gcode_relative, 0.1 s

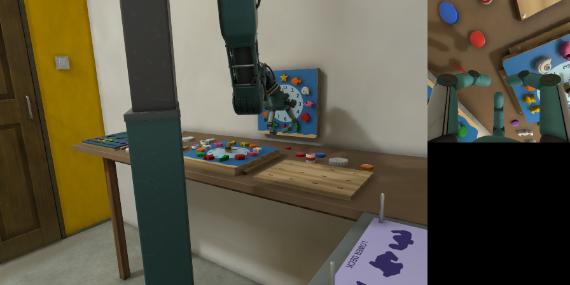R 300 385 81, 0 0 -100, -98 19 0, 31, tips 0 -24 137, 21 12 137, -20 12 136. Base. Camera -71 -733 325, 11 97 -22, 99 -13 -6

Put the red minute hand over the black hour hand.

G91 G1 X11.3 Y10.7 Z-6.5 A-0.1 B0.0 C2.7 S30.9
